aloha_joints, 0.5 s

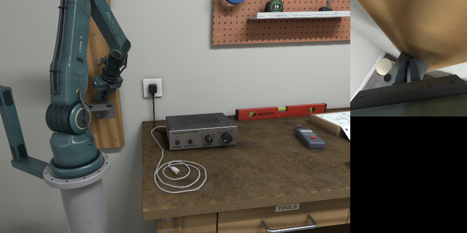R joints -9 14 133 -37 12 -52, 332 220 1005, 16 63 -76, 97 -24 0, 9. Camera -396 -538 1271, 82 46 -34, 48 -88 -3
[-0.154, 0.249, 2.316, -0.653, 0.209, -0.914, 0.08]

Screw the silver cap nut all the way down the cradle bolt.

[-0.460, 0.113, 2.470, -0.184, -0.120, -0.237, 0.07]
